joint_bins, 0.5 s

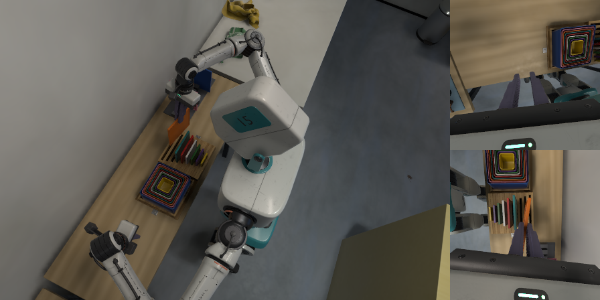R joints 114 45 -96 108 114 -83 -15, 424 -131 1103, 4 22 -97, 98 -20 0, 7. L joints 90 85 -67 115 111 -104 35, 345 365 1088, 0 -21 -98, 0 -98 21, 24. Torso joints 399. Base. Camera 94 427 2172, 9 -43 -90, -91 -39 10

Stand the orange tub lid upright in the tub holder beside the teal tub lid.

106 116 121 139 109 150 113 0 128 128 128 128 128 127 128 49 127 128 128 128
